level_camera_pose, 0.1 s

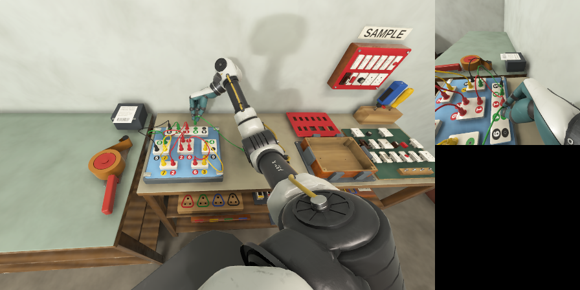R -71 468 538, -19 85 -50, -93 0 36, 0, tips 14 37 126, 16 52 126, 7 44 66, -10 42 59, -22 40 53. Base. Head -38 46. Camera 578, 4 77 64, 100 -5 0
R482617385481585450407500536000t500500500i500500500m500500500r500500500l500500500 B500500500 E500500

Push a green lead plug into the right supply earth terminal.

R482617385482584449407503536000t501512497i501491497
